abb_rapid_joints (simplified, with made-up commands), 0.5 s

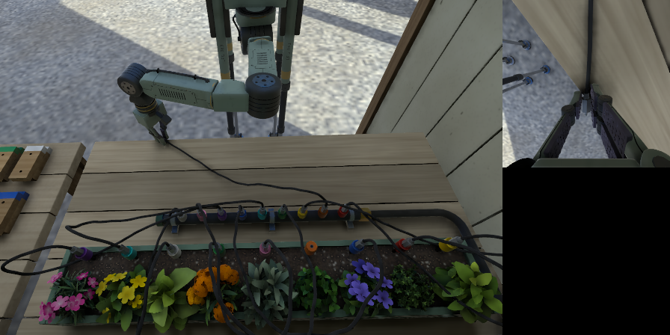R joints -7 96 86 113 -97 -91 18, 517 -345 18, 0 0 -100, 83 -56 0, 14. Torso joints 594. Base. Camera 1123 -18 716, -56 -1 -83, 1 100 -2
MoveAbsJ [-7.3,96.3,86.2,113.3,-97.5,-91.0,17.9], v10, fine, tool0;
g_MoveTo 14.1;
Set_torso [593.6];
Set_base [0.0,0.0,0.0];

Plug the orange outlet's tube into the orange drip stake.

g_MoveTo 0.0;
Set_base [0.0,0.2,0.0];
